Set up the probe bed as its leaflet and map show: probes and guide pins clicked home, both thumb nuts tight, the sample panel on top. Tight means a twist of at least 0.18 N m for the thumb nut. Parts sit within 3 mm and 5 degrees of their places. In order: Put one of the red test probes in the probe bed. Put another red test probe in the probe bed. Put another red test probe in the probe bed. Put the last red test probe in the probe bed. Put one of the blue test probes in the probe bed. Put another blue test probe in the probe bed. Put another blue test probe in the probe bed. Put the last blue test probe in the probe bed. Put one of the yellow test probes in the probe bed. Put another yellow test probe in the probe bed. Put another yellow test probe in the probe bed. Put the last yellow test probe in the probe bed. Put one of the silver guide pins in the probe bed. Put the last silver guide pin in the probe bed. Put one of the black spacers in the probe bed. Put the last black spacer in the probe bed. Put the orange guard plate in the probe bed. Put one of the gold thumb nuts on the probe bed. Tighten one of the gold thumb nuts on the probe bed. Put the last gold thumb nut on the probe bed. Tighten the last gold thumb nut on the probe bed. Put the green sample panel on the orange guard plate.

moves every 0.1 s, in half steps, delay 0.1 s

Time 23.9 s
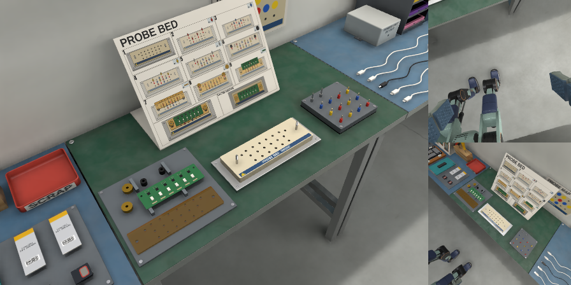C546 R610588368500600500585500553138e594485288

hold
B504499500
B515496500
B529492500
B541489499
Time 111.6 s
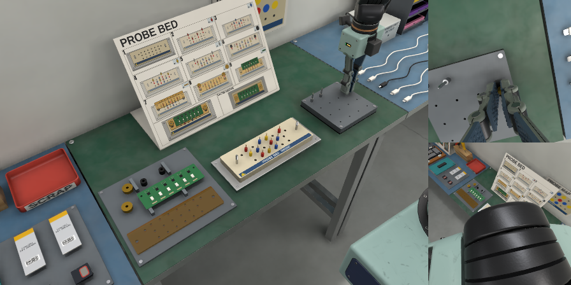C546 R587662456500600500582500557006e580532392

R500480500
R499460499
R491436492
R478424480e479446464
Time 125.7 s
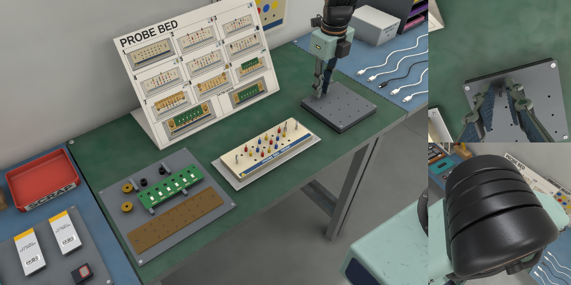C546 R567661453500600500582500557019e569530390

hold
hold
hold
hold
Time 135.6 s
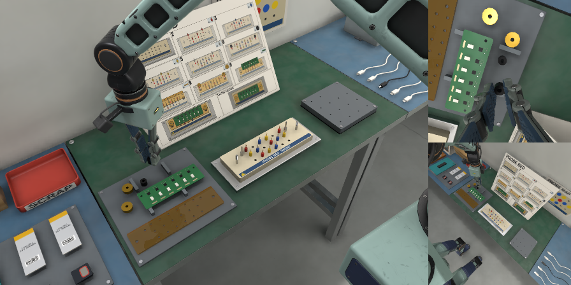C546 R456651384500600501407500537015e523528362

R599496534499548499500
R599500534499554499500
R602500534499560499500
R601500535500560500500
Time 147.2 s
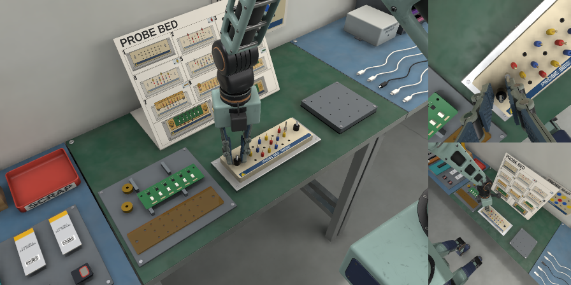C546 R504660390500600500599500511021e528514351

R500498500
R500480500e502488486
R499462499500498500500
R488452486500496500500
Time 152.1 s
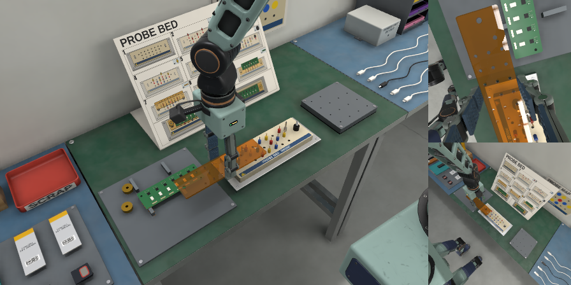C546 R498649378500600500443500582055e541506355

R578498569
R577500567
R569500561
R559502551
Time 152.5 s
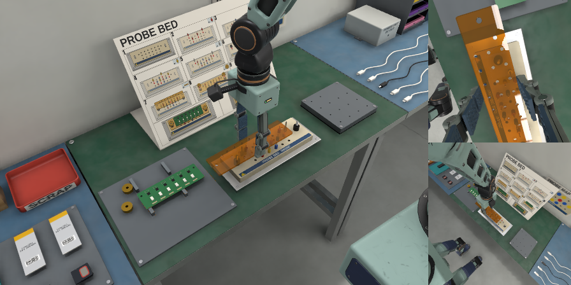C546 R515649393500600500443500582055e552506363

R544504538
R524506522
R507504507
R499502501
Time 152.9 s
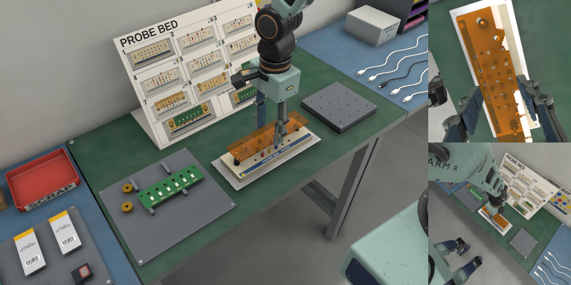C546 R525650401500600500443500582055e559507367

R500500500500498500500
R500500500
hold
hold
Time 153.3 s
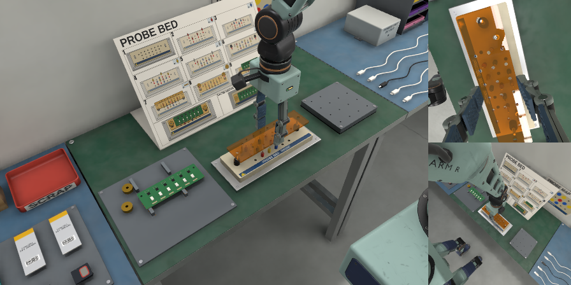C546 R525651402500600500442500582055e559507367

hold
R499502501500502500500
R500506503
R500510503
R500512500
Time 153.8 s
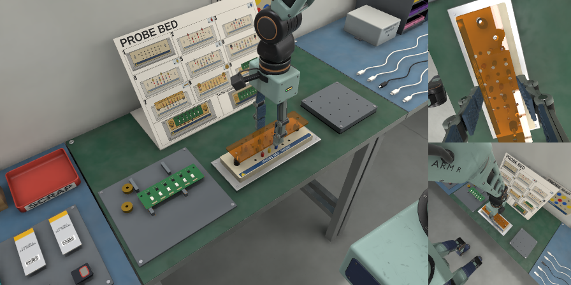C546 R525651402500600500443500582055e558507368

R500516500
R500520500
R500520500
R501518499
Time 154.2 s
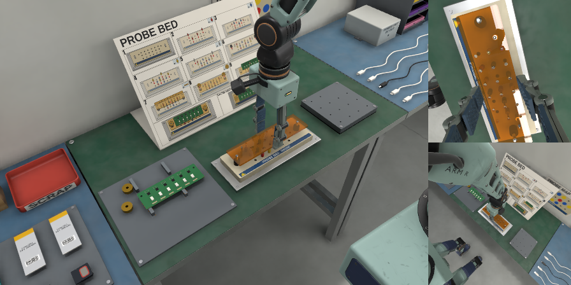C546 R525655402500600500443500582055e557510370

R501510499
R500504500
hold
hold
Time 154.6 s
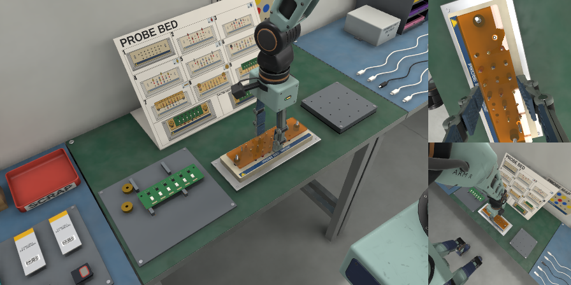C546 R525657402500600500443500582055e556511371

R500504500500500500515
R500504500500500500513
hold
hold
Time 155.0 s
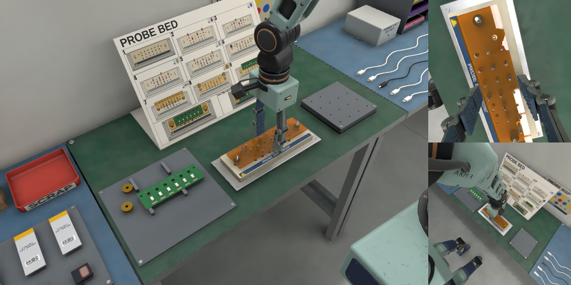C546 R525657402500600500443500582063e556511371

hold
hold
R500490500
R500472500
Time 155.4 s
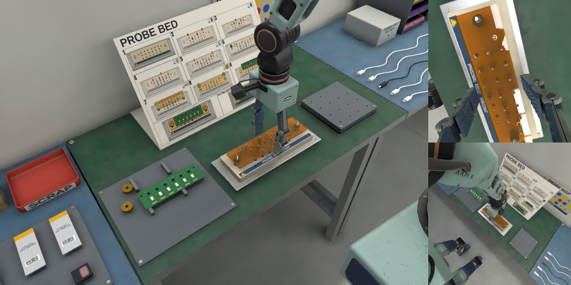C546 R525657402500600500443500582068e556511371

R484458494
R457458485
R427468476500502500500
R409486469
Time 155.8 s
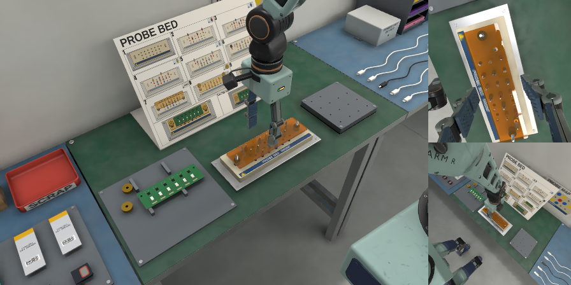C546 R518649400500600500443500582068e556507366

R398496466500502500472
R395502467
R395502467500502500500
R395500467500504500500
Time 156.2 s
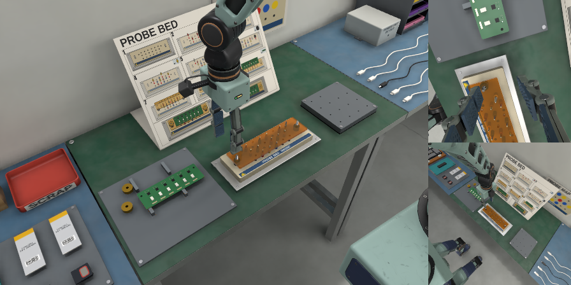C546 R496648392500600500445500583050e545509362

R396500465e441526476
R396500465500504503500
R394500465
R398500466501502501500
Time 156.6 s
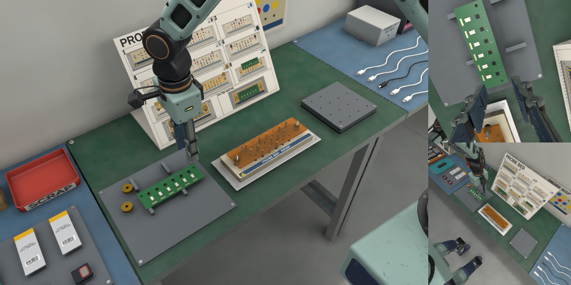C546 R473648384500600500447500585040e531516358

R395500464501504501500
R394500465
R399510468499504501500
R412526471
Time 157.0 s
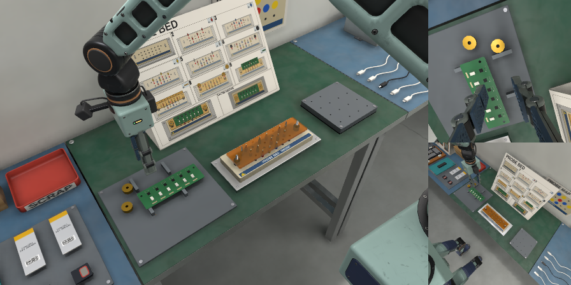C546 R450648376501600500449500586040e519526353

R435540479501502501500
R467546489
R488536495
R499516501
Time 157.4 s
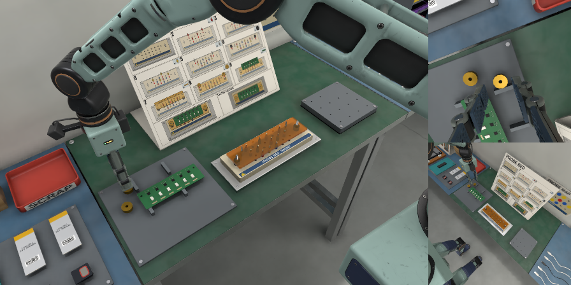C546 R439657372501600500450501587040e509539350

hold
hold
hold
R499518499
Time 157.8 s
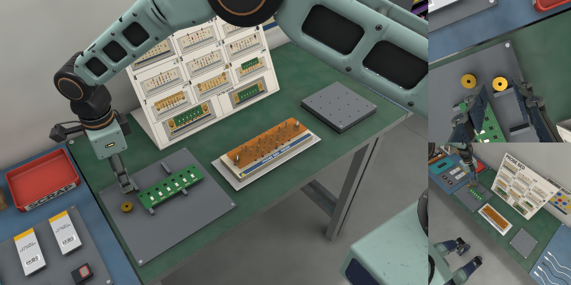C546 R439657372500600500450500587040e509540350

R497532497
R499536499
R499526501
R500516500
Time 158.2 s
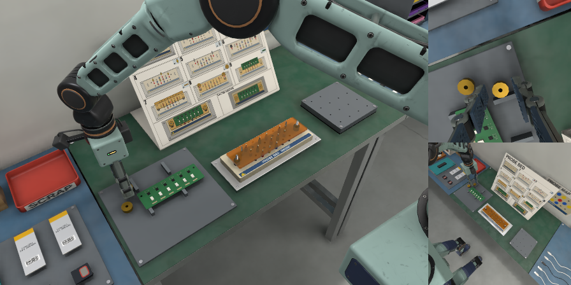C546 R438664372500600500451500587040e508544351

R500504500500500500477
R500500500
hold
hold
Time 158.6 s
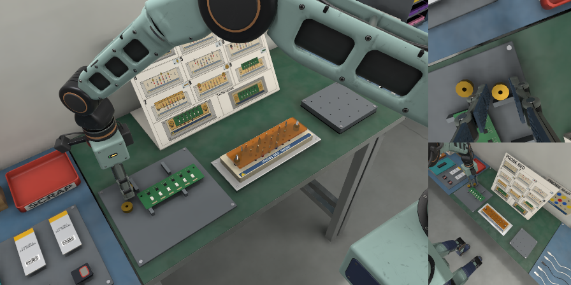C546 R438665372500600500451500587027e507545351

hold
hold
R500496500500500500491
R500482500
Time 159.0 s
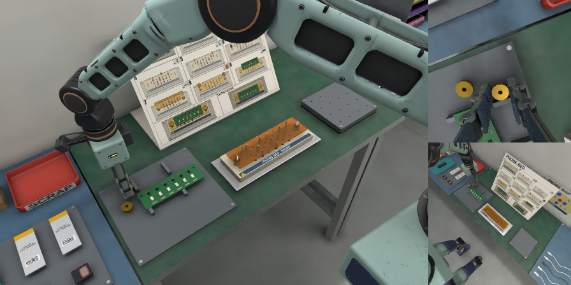C546 R438665372500600500451500587025e507545351

R500464500
R504438501
R517426505
R549440518500494500500
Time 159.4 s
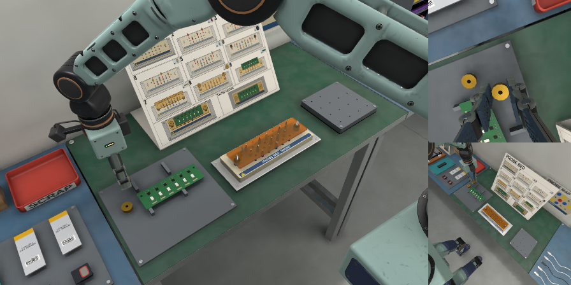C546 R439655372500600500450500587025e509540350

R582468532499488499500
R599486539497478500500
R601496541499470499500
R602500539500464497500
